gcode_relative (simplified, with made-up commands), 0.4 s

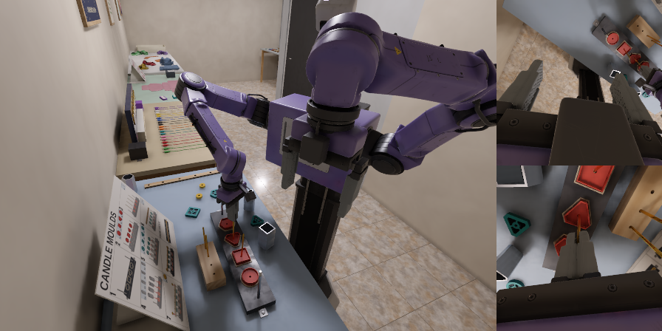R 387 -94 139, 0 2 -100, 100 7 0, 4. L 505 216 469, 0 0 -100, 0 -100 0, 94. Base. Camera 826 343 718, -65 -55 -52, -66 75 3

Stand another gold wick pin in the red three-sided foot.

T1 G91 G1 X0.0 Y0.0 Z0.0 A0.0 B0.0 C0.0 S0.0
